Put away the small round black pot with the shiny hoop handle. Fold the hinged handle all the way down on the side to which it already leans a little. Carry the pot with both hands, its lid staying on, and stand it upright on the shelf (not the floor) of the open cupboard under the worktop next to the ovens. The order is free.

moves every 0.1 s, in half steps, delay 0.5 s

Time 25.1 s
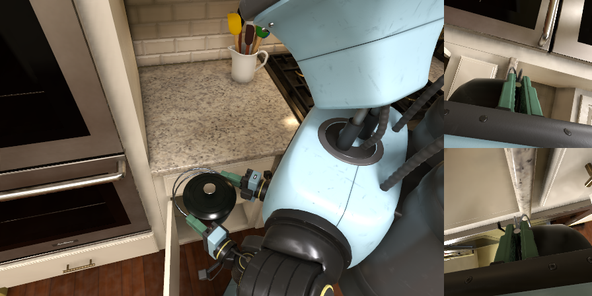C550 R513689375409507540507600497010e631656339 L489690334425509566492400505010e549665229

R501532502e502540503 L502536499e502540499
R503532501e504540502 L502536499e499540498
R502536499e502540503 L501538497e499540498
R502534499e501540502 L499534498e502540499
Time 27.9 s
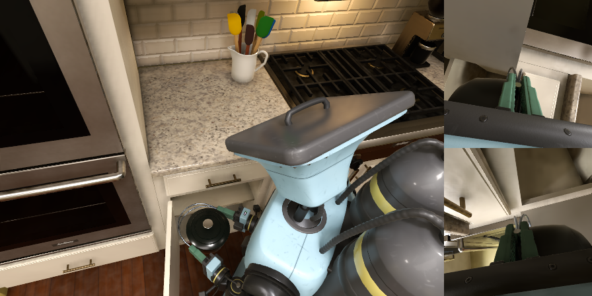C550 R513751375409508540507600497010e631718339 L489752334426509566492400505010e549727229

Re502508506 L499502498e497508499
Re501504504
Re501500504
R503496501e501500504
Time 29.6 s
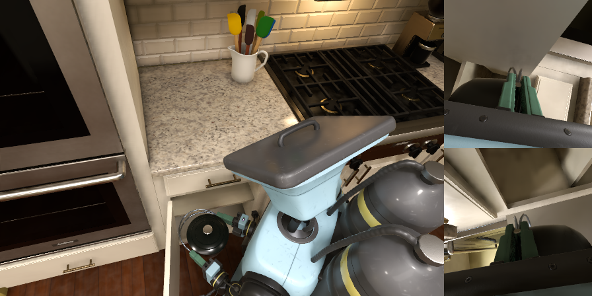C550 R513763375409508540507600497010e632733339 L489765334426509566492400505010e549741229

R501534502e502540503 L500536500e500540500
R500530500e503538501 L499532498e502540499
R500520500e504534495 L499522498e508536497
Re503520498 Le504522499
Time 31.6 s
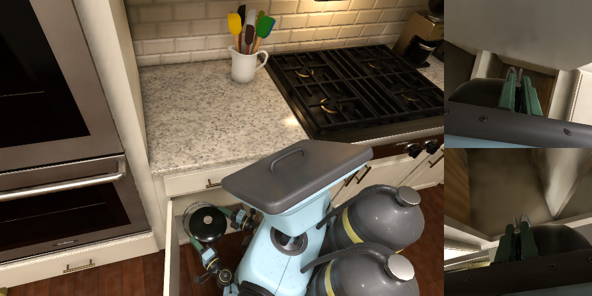C550 R515784399415508552506600495010e627756342 L486785361435509575492400506010e544768251

R492504576501512502500e455524519 L488502584501510502500
R492504576501512502500e455524524 L488502584501508502500
R491504574499510503500e456522528 L486502582501508502500
R487504570499508503500e461518535 L486502578500508500500
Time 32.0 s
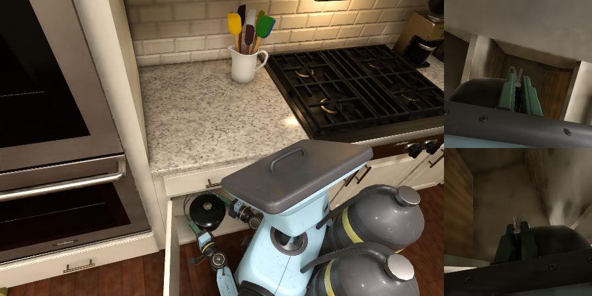C550 R515786418422508562505600494010e620760345 L483788383442510581493400507010e538770267

R487502562501506502500e467516537 L487500570500506500500
R492500555501504502500e475514537 L492498562501506502500
R493500546501504502500e481510533 L493498553
R493498539e483506529 L493496546
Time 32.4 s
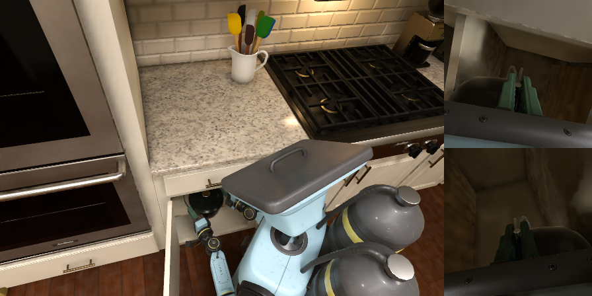C550 R513789435427508568505600494010e611765350 L479790400447509584494400507010e527769283

R493498529e487504524 L496496537
R495496521e491504518 L498494528503504501500
R497496509e495502511 L500494517
R498494501e499500506
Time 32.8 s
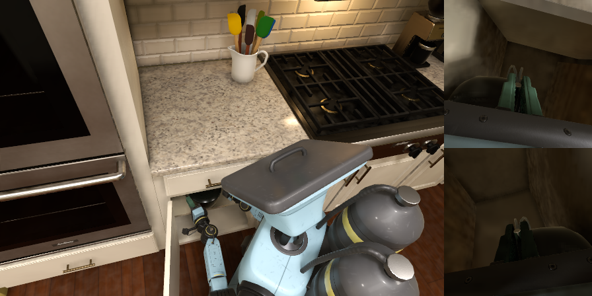C550 R511790446429508570505600494010e605768358 L476792411449510585494400508010e518764295

Re501500502
Re503500501
hold
L503492501501500502500
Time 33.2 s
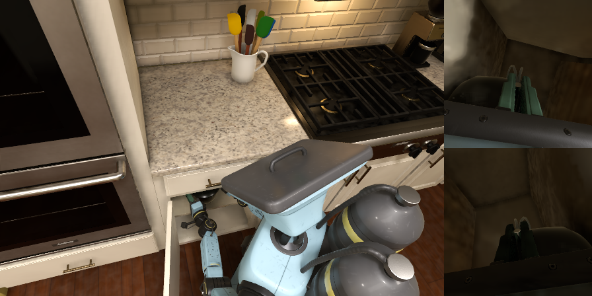C550 R510791451429508570505600494010e602769362 L475793417450509586494400507010e514760302

hold
R499496496 L503494501
R499498496 L503496501
R499500496 L503498501
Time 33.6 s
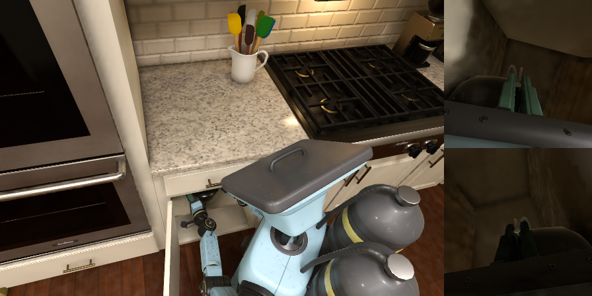C550 R511791451429508570505600494010e602769362 L475793417450510586494400507010e514759302

R498498497501500502500 L501498502
R498498497 L501498502
R499498496 L503498501
R499500496
R499500496 L504498502
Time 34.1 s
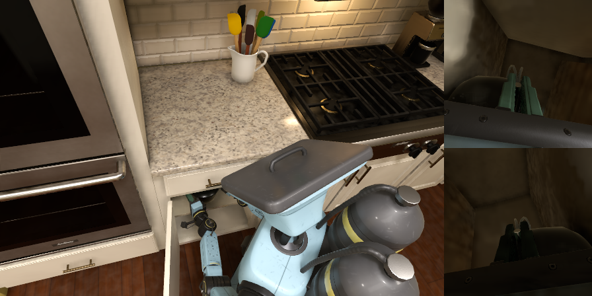C550 R511792451429508570505600494010e603769363 L475793417450510586494400508010e514759303

R501500497 L504498502
R499500496 L504498502
R499502496 L503500501
R502496499 L502494499500500500500
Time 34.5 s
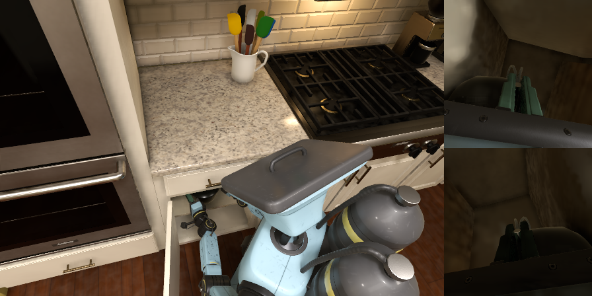C550 R510793451429508570505600494010e602769363 L475794417450510586494400508010e513759303

R501496497 L503494501
hold
hold
hold
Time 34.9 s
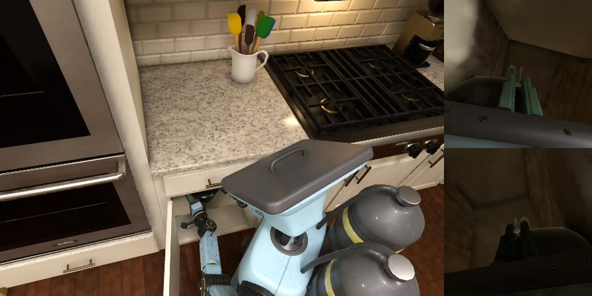C550 R510793451429507571504600495010e602769363 L475795417450509586494400507010e513758304

hold
R499498496 L503496501501502502500
R499504496500500500528 L504502502501502502528
hold
L502504499
hold
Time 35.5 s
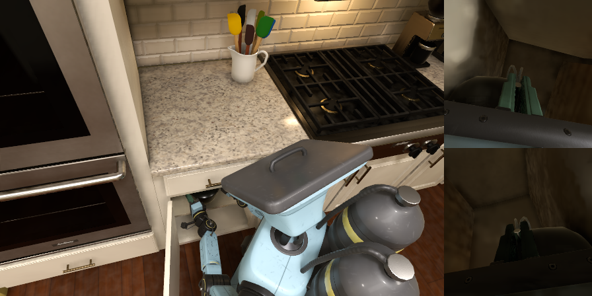C550 R510793451429507571505600494010e602769363 L475795417449510586494400508010e513759304

hold
hold
R503498498 L501500497
R515496490 L505498489
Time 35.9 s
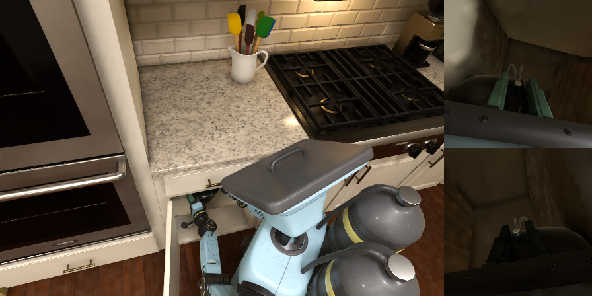C550 R510793451430507571505600494037e602769363 L475795418450509586494400507037e512758304

R526496477500500500504 L510496479502500499503
R530494462500502500500 L513496469
R527496447500502500505 L515500463500500500504
R519496429 L520498459
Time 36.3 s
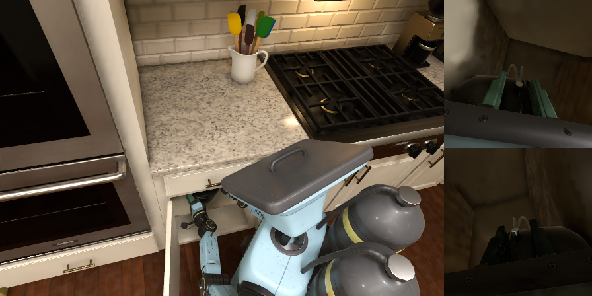C550 R510794451429507570505600494037e602769363 L475795418450509586494400507037e512758304

R507494412500498500504 L524496454500498500503
R503492406500492500500 L526494453
R503494410500486500503 L527494455500500500503
R501496414500480500500 L525494459
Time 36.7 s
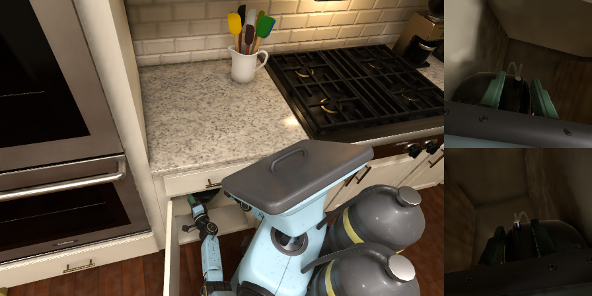C550 R517792442431507572505600494044e607767355 L479794411450509586494400507043e516763296

R500492427500476500500 L523494460500500500503
R500494440500476500500 L522494465
R497496451500478500504 L520494469
R499496460500480500500 L515494473
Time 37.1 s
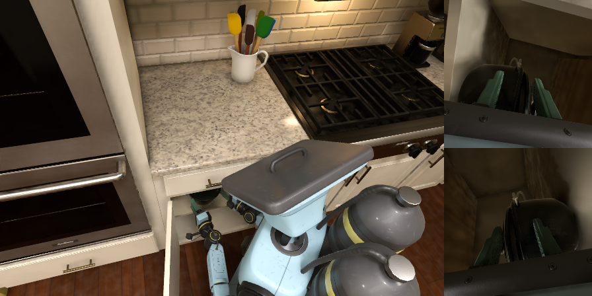C550 R518791422426507567505600494051e614762343 L485793401450510586494400508049e523768285

R501496466500484500500 L515492475503498501503
R500496471500488500500 L514494478
R498496477500490500500 L512496482500500500500
R500498486500492500500
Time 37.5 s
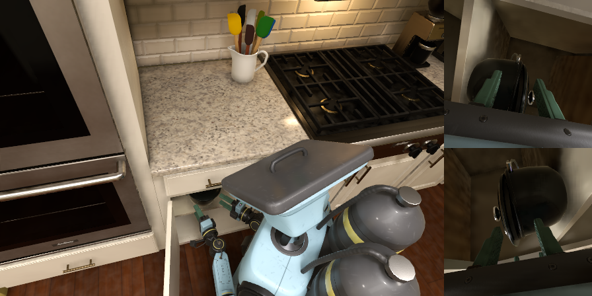C550 R517790409416508554506600495055e625758347 L489792393450510586494400508052e529770276

L501498497
R500500500500500500500
hold
hold
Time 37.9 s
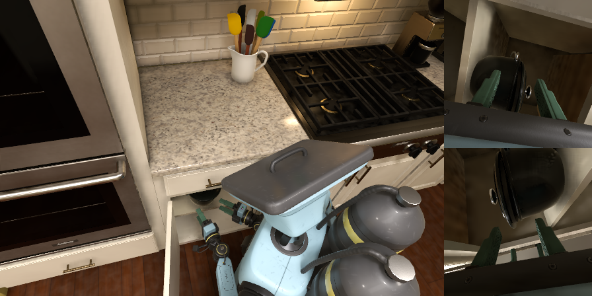C550 R517789404412508546506600496055e630757351 L492791389450509586494400507055e532770271

hold
hold
L500502500
hold
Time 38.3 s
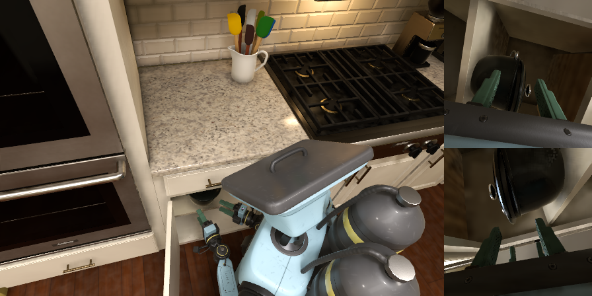C550 R517789403411508545507600496055e630757352 L492791389450509586494400507055e533770271

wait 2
R494498499500500500460
R487494499500500500460
R478490500500500500460
R472486502500500500470
R470486502
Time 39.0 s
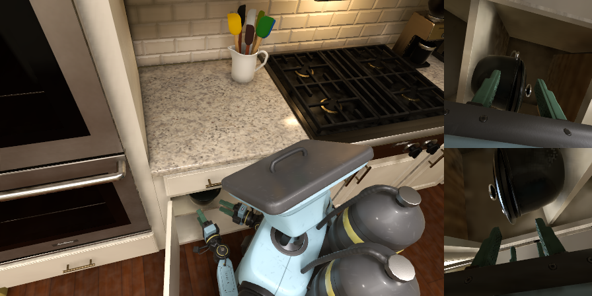C550 R517789403411508545507600496055e630757352 L492791389450509586494400507055e532770271

R471486500
R477488502
R486492500
R493496500
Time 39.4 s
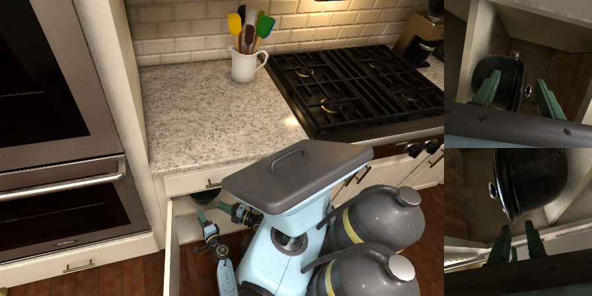C550 R513787403411508545507600496002e627758350 L492791389450509586494400507055e532770271

hold
hold
hold
R499502503
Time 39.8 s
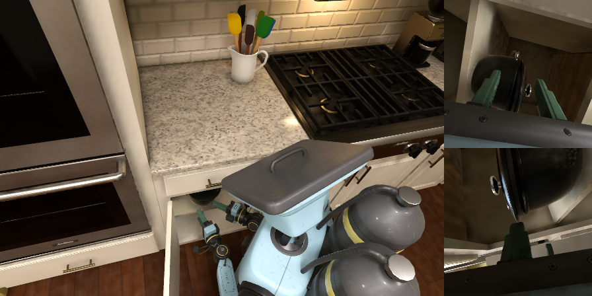C550 R508785404411508545507600496000e622760348 L492791389450509586494400507055e532770271

R497502507
R497502509
R497504509
R495502511
R494502509
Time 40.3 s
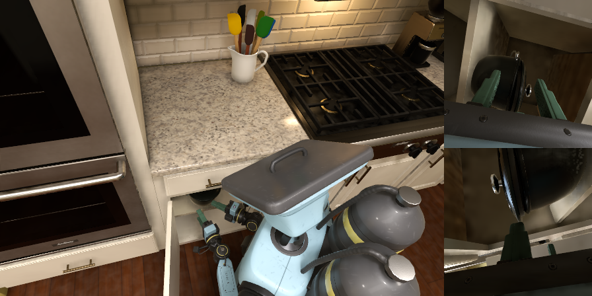C550 R508785404411508545507600496000e622760348 L492791389450509586494400507055e532770271

R496504508
R496506508
R496508508
R495508506
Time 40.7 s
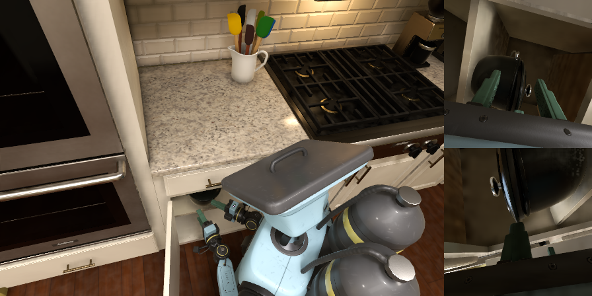C550 R507785406411508545507600496000e621761350 L492791389450509586494400507055e532770271

R496504505
R494504509
R492504510
R502500499
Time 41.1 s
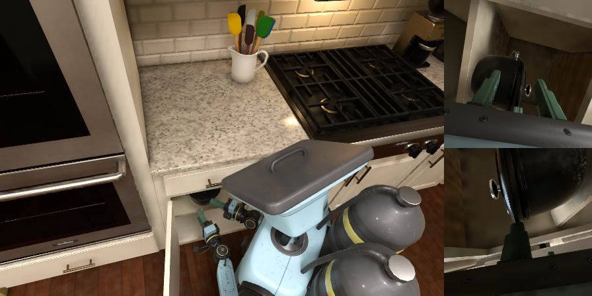C550 R506786407411508545507600496000e620762352 L492791389450509586494400507055e532770271

hold
hold
hold
hold
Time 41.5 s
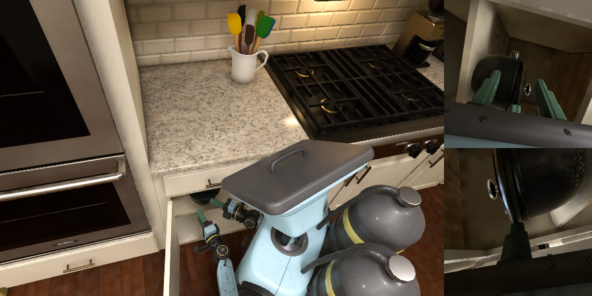C550 R505787408411507545506600496000e619763353 L492791389450509586494400507055e532770271

hold
R501488502
R504476502
R502472506
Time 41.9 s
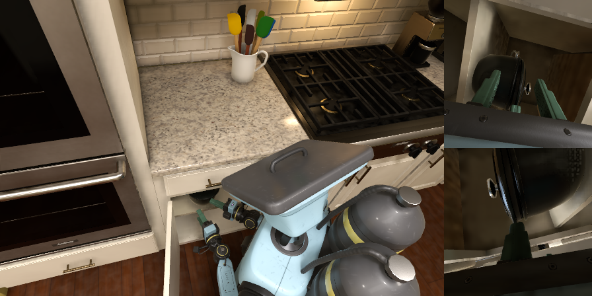C550 R506787408411508545507600496000e620762352 L492791389450509586494400507055e532770271

R497476509
R490484514
R487492516
R489502515
R492508513
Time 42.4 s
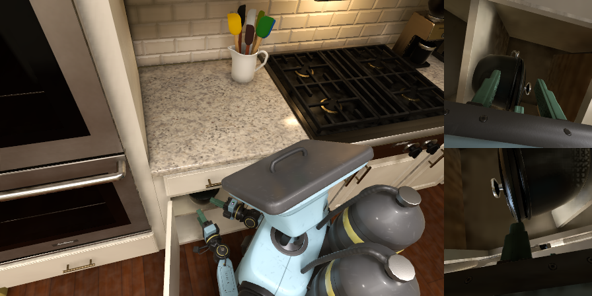C550 R506783408411508545507600496000e620762351 L492791389450509586494400507055e532770271

R496508508
R497508502
R498508501
hold
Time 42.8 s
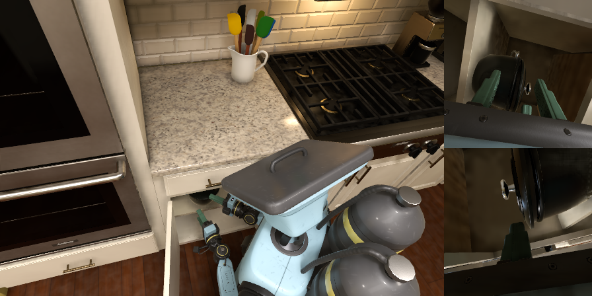C550 R504780411411508546507600496000e618763352 L492791389450509586494400507055e532770271

R496506505
R496506508
R492506510
R490506514
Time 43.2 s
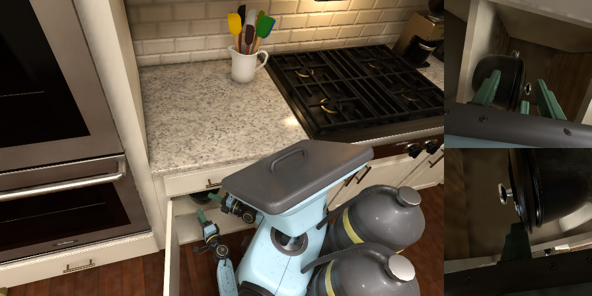C550 R503782413411508546506600496000e617764354 L492791389450509586494400507055e532770271

R490508514
R492508513
R492508513
R492508513
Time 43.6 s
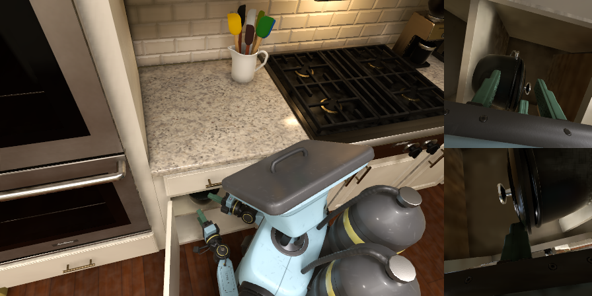C550 R503782413411507545506600496000e617764355 L492791389450509586494400507055e532770271

R495508511
R497506507
R501500504
R501496502
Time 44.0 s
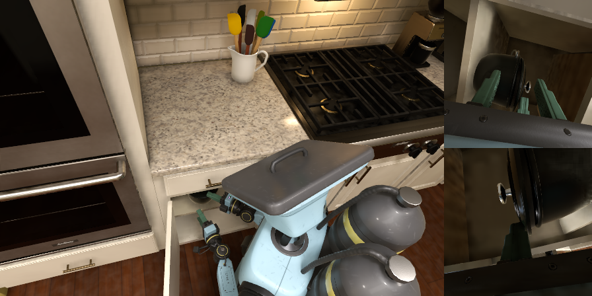C550 R501782415411507545506600496000e616765356 L492791389450509586494400507055e532770271

R500494500
R502496499
hold
hold
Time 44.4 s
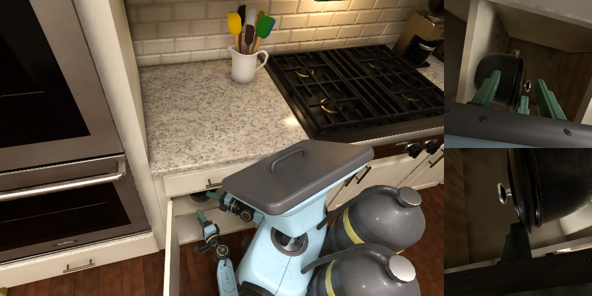C550 R501782415411507545506600496000e616765357 L492791389450509586494400507055e532770271

R507498495486500507500
R514496493472500512500
R515494494466502514500
R512496499466502514500
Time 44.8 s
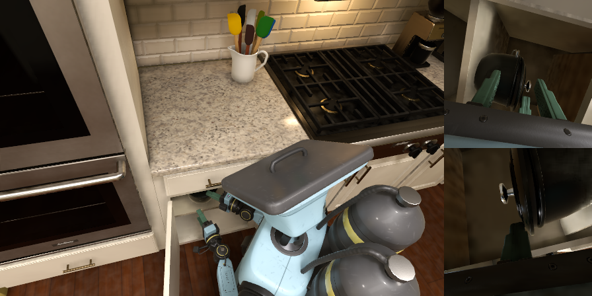C550 R501781415411508546507600496000e615765356 L492791389450509586494400507055e532770271

R511498502466502514500
R511498505466502514500
R511500505464502515500
R509500506464500515500
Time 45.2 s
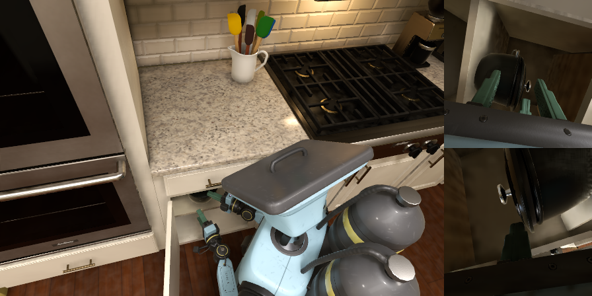C550 R503781414411509545501598482000e618764355 L492791389450509586494400507055e532770271

R507500507466500514500
R508498509466502514500
R507498510466502514500
R505498511466502514500
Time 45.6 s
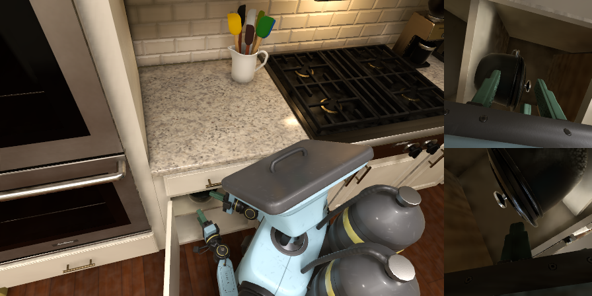C550 R506780415411511544488588454000e620763356 L492791389450509586494400507055e532770271

R504496512466502514500
R501494512466502514516e497502502
R500494514466500514500e492504503
R498494518466500514533e492504506
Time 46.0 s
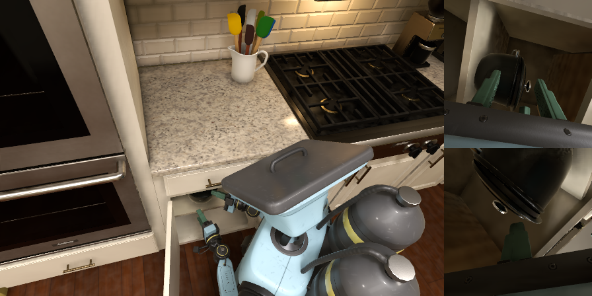C550 R507780417410512542480574436000e622762358 L492791389450509586494400507055e532770271

R491492526466502514500e481508508
R483492531466502514521e469514507
R476494529466502514500e459518504
R472494527466502514519e455516502
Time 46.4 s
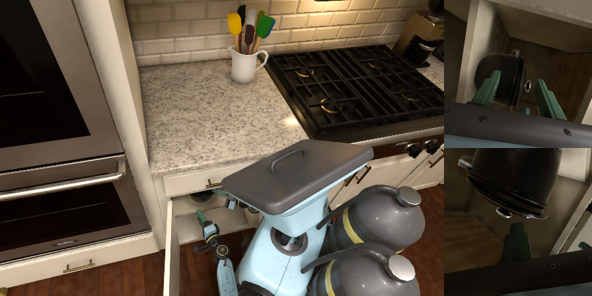C550 R508779420409513539472549418015e622763360 L492791389450509586494400507055e532770271

R470498523466502514500e451516500
R469500519467502513500
R481500511481500508500
R493498505494500502500
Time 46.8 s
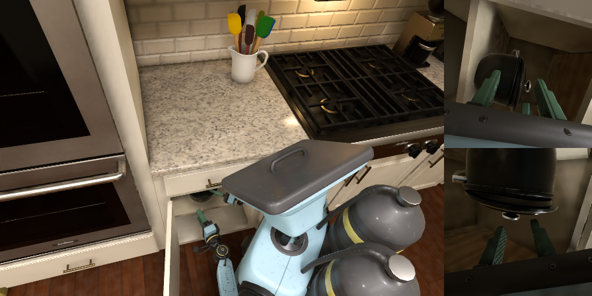C550 R505777425408512537467523409050e616765361 L492791389450509586494400507055e532770271

hold
hold
R487502506498500501500
R474504511497500502497
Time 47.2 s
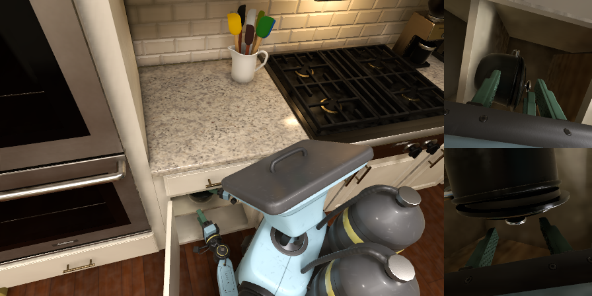C550 R499777430407512535465500406066e608768362 L492791389450509586494400507055e532770271

R467502513495500503500
R472502512494500502500
R478502510496500501494
R484502509
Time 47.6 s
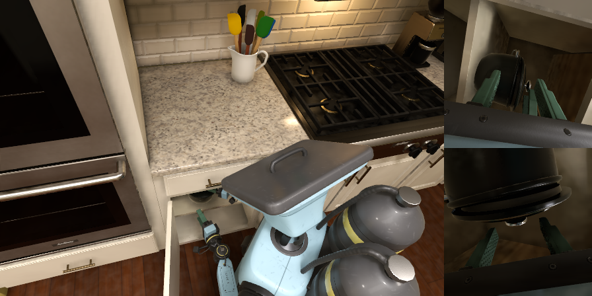C550 R498777430407512535465499406066e606768362 L492791389450509586494400507055e532770271

R491502504
hold
hold
R502500499498500501460
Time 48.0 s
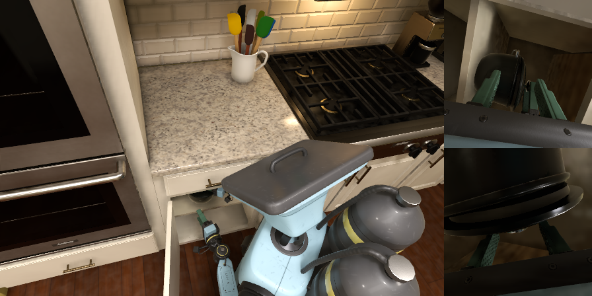C550 R492777433407512535465495407058e600770365 L492791389450509586494400507055e532770271

R502500499498500501460
R500500500500500500460
R500500500500500500490
R499500498502500499490
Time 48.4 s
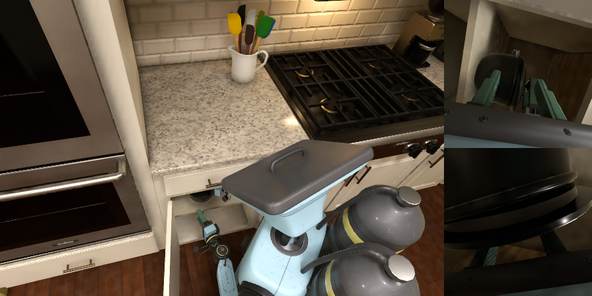C550 R491778433407512535465495407057e599770365 L492791389450509586494400507055e532770271

R501496497504500502490
R501494497509500506500
R502490496510500508500e524496525
R503490498510500508500e523494526
R499490503e514496524
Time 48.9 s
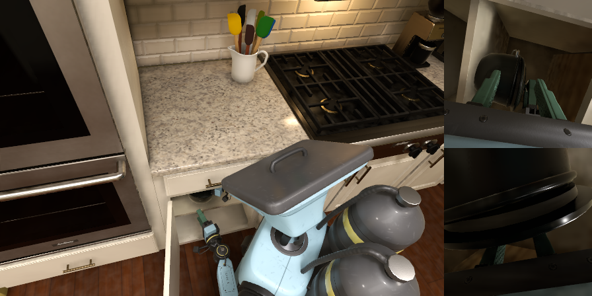C550 R491778433407512535464494407037e599770365 L492791389450509586494400507055e532770271

R494494509504500502500e501500519
R492494510
R494496512
R496492508
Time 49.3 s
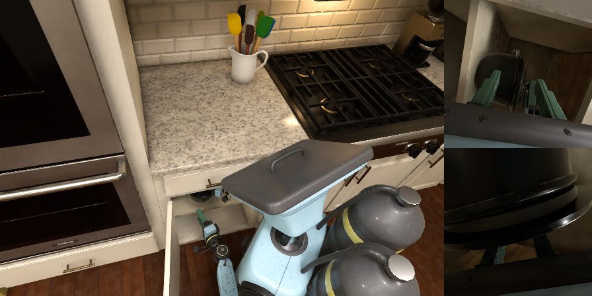C550 R491777433407505535465499406037e604769369 L492791389450509586494400507055e532770271

hold
hold
hold
hold
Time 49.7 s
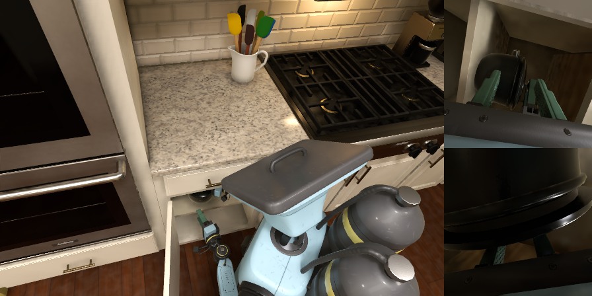C550 R490777435407504535465500406037e603769373 L492791389450509586494400507055e532770271

hold
hold
R501494497
hold
R500496500
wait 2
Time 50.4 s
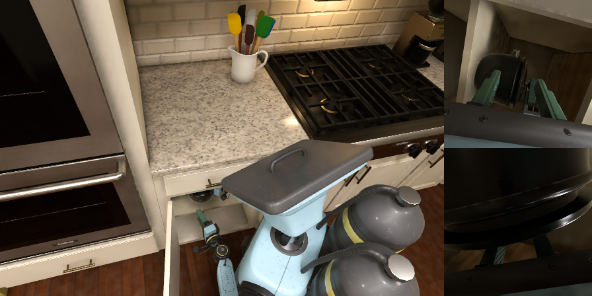C550 R490776435407504535465500406037e603769373 L492791389450509586494400507055e532770271

R500500500
R501504502
R501506502
R500506500
